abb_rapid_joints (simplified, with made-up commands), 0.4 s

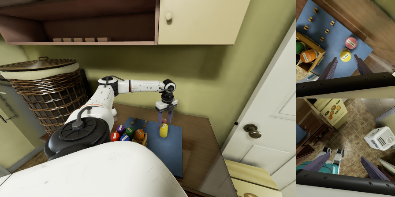R joints 151 52 -111 118 -45 99 -117, 303 -218 392, 0 0 -100, 0 -100 0, 128. L joints 86 81 -90 96 -91 86 -71, 415 486 127, 0 0 -100, 100 8 0, 68. Torso joints 361. Base. Head 65 29. Camera 108 82 582, 37 79 -48, 91 -42 0
T_ROB_R: MoveAbsJ [151.3,51.7,-111.2,117.7,-44.9,99.3,-117.3], v10, fine, tool0;
T_ROB_R: g_MoveTo 128.0;
T_ROB_L: MoveAbsJ [85.7,80.5,-89.5,95.6,-91.2,86.3,-70.5], v10, fine, tool0;
T_ROB_L: g_MoveTo 67.6;
Set_torso [360.9];
Set_base [0.0,0.0,0.0];
Set_head [65.2,28.9];

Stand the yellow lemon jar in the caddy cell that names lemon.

T_ROB_L: MoveAbsJ [82.4,79.9,-90.9,94.9,-92.2,81.9,-70.5], v80, fine, tool0;
Set_head [65.0,28.9];
